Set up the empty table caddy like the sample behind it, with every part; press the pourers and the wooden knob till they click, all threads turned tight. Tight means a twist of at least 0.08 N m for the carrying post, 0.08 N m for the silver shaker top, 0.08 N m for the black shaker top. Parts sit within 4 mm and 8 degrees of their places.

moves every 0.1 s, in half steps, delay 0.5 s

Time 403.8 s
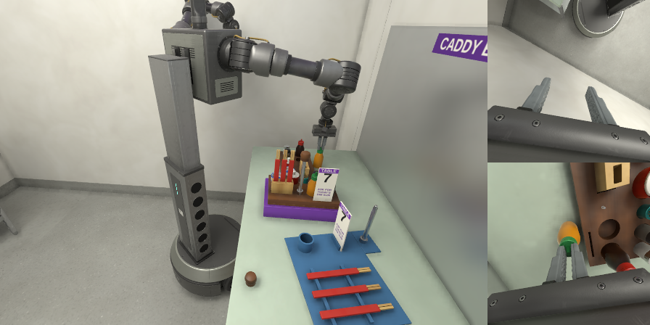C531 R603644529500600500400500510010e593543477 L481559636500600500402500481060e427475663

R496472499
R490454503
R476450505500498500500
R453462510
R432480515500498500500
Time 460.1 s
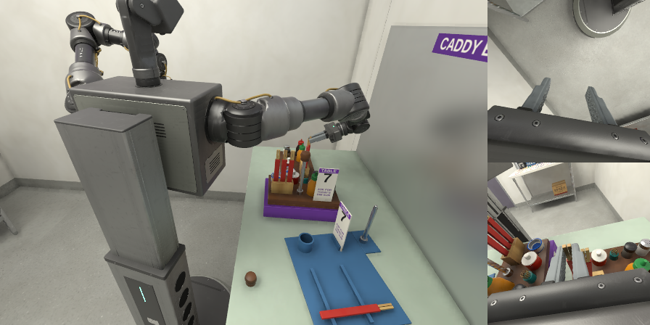C531 R575616496410542507508500600012e584555438 L407589512500600500426500433060e346506508

R500510500
R500512500
R500510500
R500506500
hold
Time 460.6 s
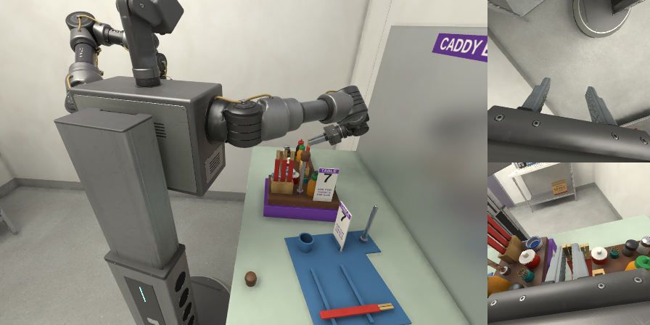C531 R575619496410542507508500600012e584558438 L407589512500600500426500433060e346506508

hold
R500500500
hold
hold
hold
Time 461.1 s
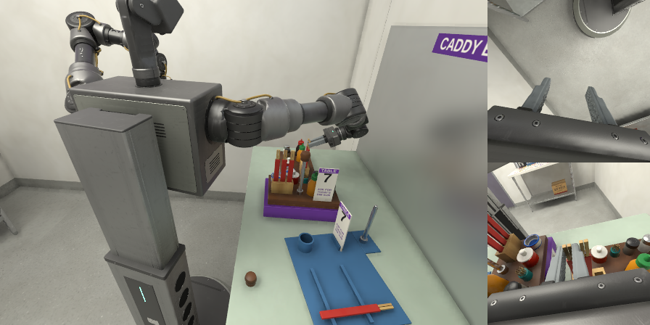C531 R575621496410542507508500600012e584560439 L406589512500600500426500433060e346506508

R500500500500500500510
R500500500500500500506
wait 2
R500494500
R498478499
R498462499
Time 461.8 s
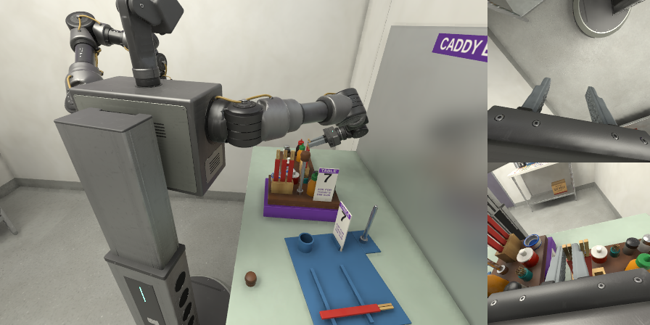C531 R575621496410542507508500600012e584560439 L407589512500600500426500433060e346506508

R500450497500500497500
R501450496496502495500
R503462490489508487500
R506476482486514482500e505440476
R510490458479520475500e506436465
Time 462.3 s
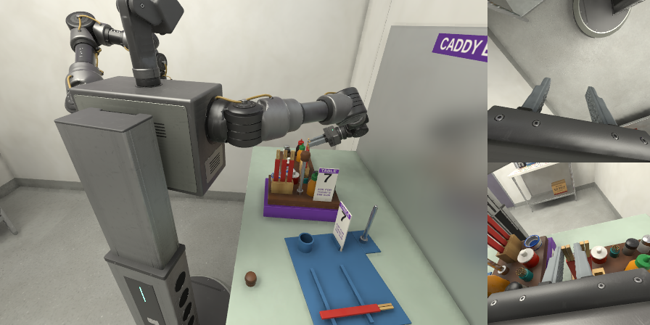C531 R575619496410542507508501600018e584558438 L407589512500600500426500433060e346506508

R514506426472526467500e518444431
R518518404469532461500e529460388
R520522394470536459500e534494361
R522522395472538460500e529526361
R523518403477536464500e519542375
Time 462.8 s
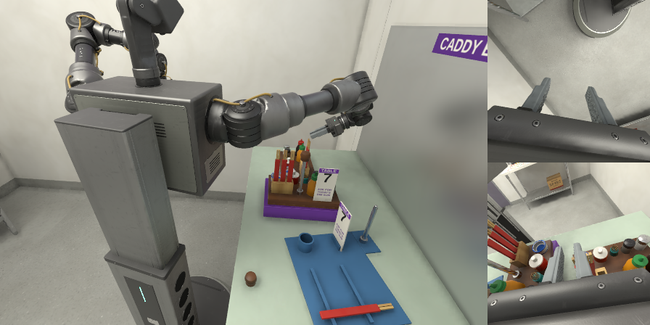C531 R575609493414550509514506599018e586544433 L407590512500600500426500433060e346506508

R518514427482530470500e509540405
R512510452488522479500
R506508475493512490500
hold
hold
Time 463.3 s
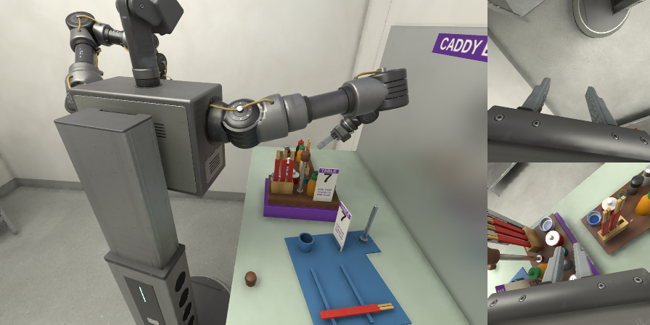C531 R580613469440579515548520585018e593539402 L407589512500600500426500433060e346506508

R500500500500500500500
R500494500 L500494500
R500480500e500480500 L498480499e500480500
R500462500e500460500 L498464499e500462500
R498452499e500452500 L498452499e500454500
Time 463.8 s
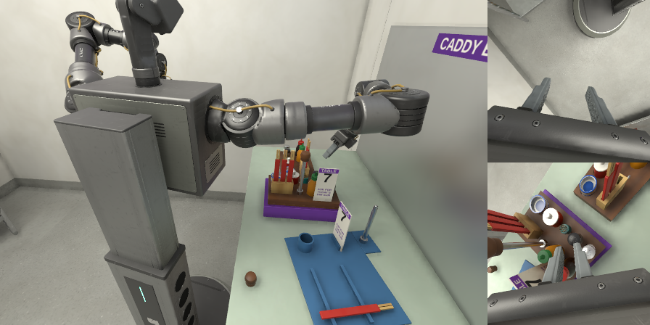C531 R583615457457589516565518573018e594546387 L406589512500600500426500433060e346506508

R498450499e500454500 L498450499e500454497
R500452500e500458500 L500454500e500456497
R500464500e500462500 L500466500e500464503
R500482500e500474500 L500482500e501476506
hold
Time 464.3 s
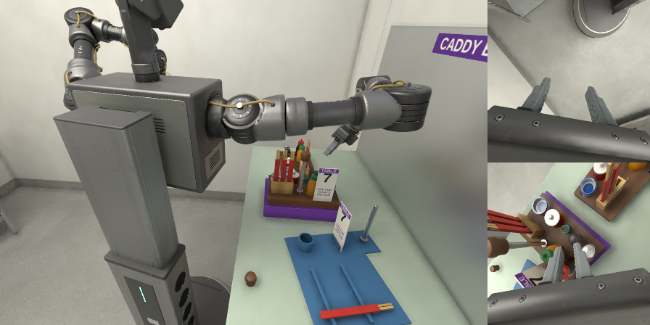C531 R583610457457589516565518573018e594539387 L407584512500600500426500433060e346499507

hold
hold
hold
hold
B500500494
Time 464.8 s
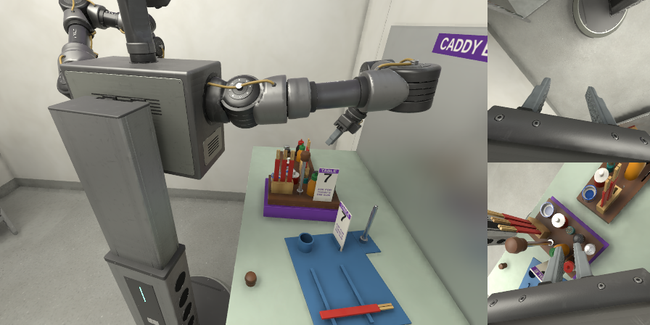C531 R583601457457589516565518573018e594531387 L406575512500600500426500433060e346491508

B500500479
B500500461
R504502495 L506498499 B500500447
B500500439
B500500436
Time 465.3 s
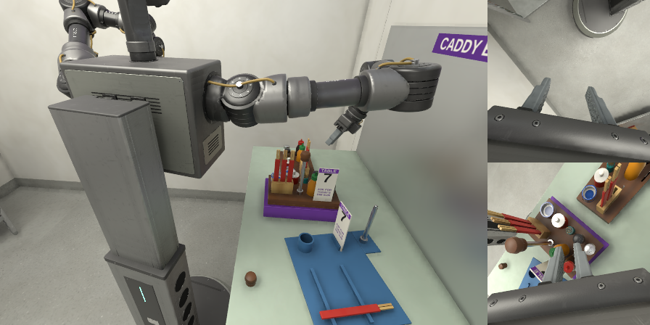C531 R583601457457589516565518573018e594531387 L406575512500600500426500433060e346491508

B500500441
L497500500 B500500451
B500500466
R498498503 L496500502 B500500484
R498498506 L496500502
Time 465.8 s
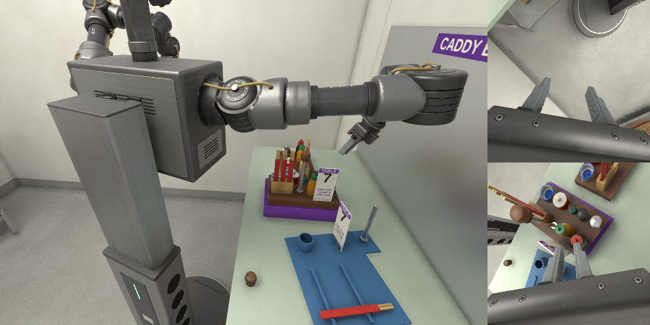C531 R590601433460589523576518563018e591531362 L425575515500600500416500445060e364491520

hold
hold
hold
hold
R510516490495500494516
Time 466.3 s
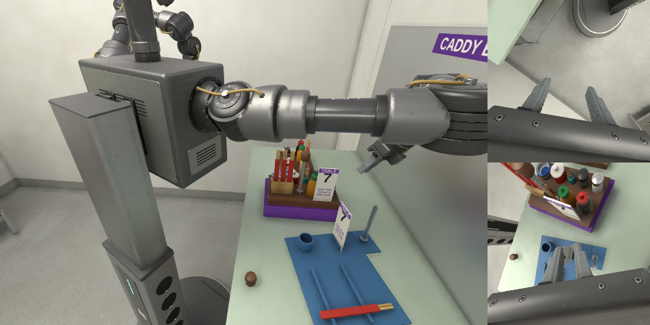C531 R594601407464589529585518550018e583531338 L444575514500600500409500459060e385491529

R523534482486502485500
R536556471479504475500
R545572461473506468500
R548576458473506466500
R544570463475504467500
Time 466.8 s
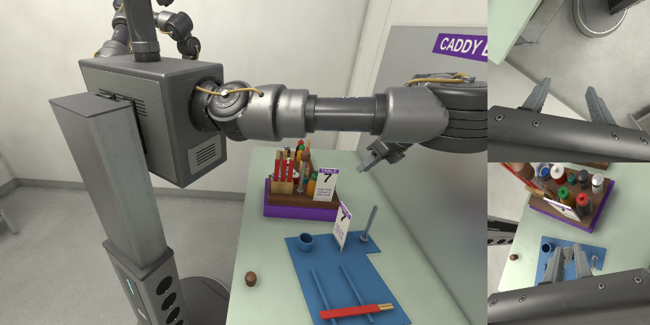C531 R594601408464589528585518550018e584531338 L443575515500600500409500459060e384491529

R533554472479504475500
R520536482486502482500e506514512
R510514493
R502504497
hold
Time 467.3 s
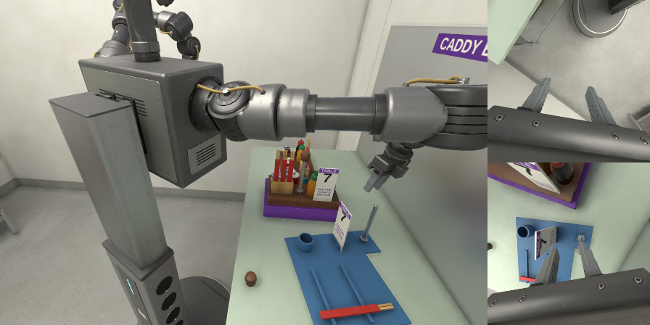C531 R604616400486598511589508544034e585532341 L443575515500600500409500459060e384491529

hold
R497512500498502499500
R494526501
R497534500e503518510
R500538500
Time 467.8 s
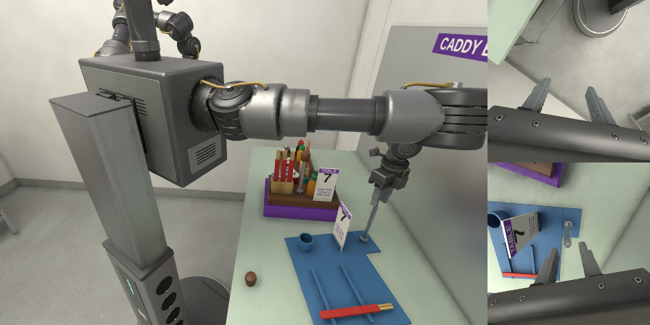C531 R609625396500600500591500542034e586534344 L443575515500600500409500459060e384491529

R500532500
R500524500
R500512500
hold
hold
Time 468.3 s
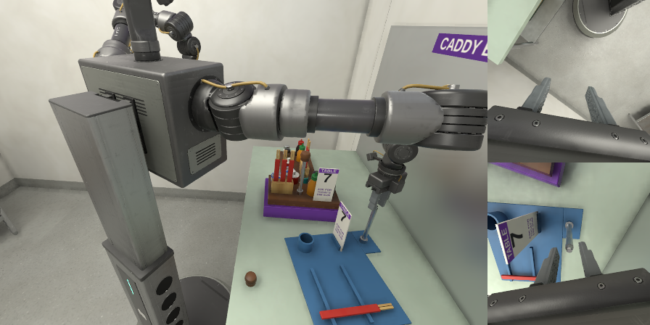C531 R609631396500600499591500542034e587537346 L443575515500600500409500459060e384491529

hold
R500500500500500500466
hold
hold
hold
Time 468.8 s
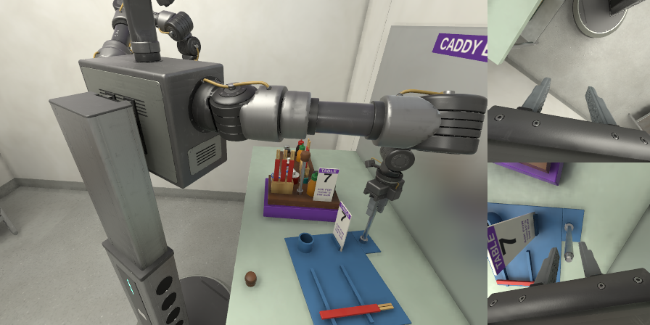C531 R609635396500600500591500542034e587538347 L443575515500600500409500459060e384491529

hold
hold
R498496499
R498482499
R499464502
R497452510
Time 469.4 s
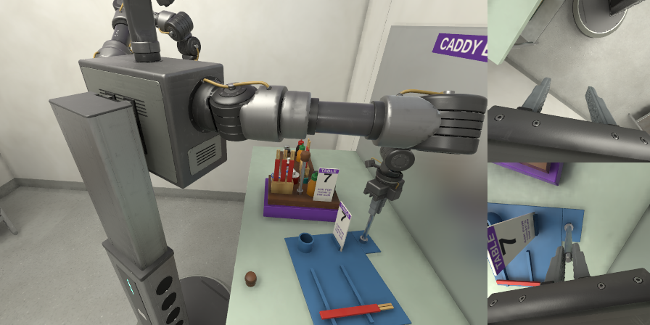C531 R609635396500600500591500542013e587538347 L443575515500600500409500459060e384491529

R497446525500498500500
R496456554
R495472583
R494480604500498500500
R494482617500496500500
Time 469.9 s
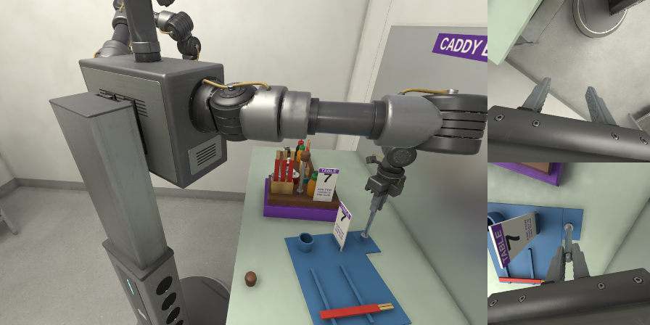C531 R608628397500600500591500542013e586536345 L443575515500600500409500459060e384491529

R491480622
R490478619500498500500
R492472617501498498500
R491470615501498498500
R493466616501496498500
